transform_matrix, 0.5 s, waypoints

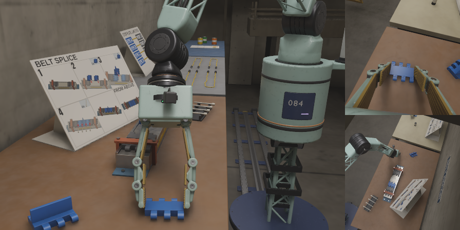R 919 -438 37, 54 7 -84, 13 -99 0, 81. Base. Camera 1524 -334 433, -94 -14 -32, -14 99 0
matrix: 0.832 0.128 0.540 0.919 0.107 -0.992 0.070 -0.438 0.544 -0.001 -0.839 0.037; gripper: 0.081
base: 0.000 0.000 0.000

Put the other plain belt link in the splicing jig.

matrix: 0.833 0.115 0.541 0.891 0.099 -0.993 0.059 -0.447 0.545 0.005 -0.839 0.113; gripper: 0.073
